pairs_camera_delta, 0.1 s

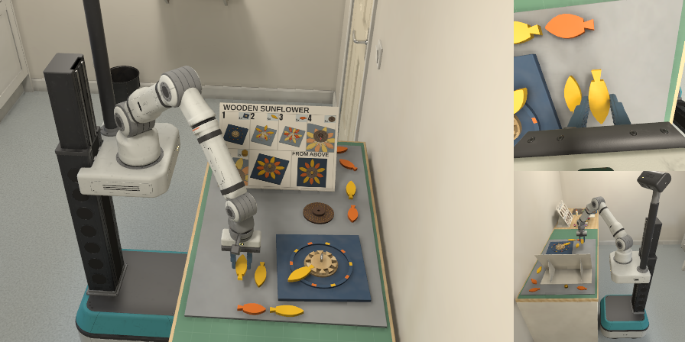R -46 276 1732, -1 80 61, -100 -5 4, 34. Base. Camera 1339, 1 -79 -61

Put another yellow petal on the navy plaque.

position x=+46 y=-18 z=+16 rotation rx=+0.2 ry=-11.7 rz=-9.0 grip=-8 | base forward=+0 left=+0 turn_left=+0.0
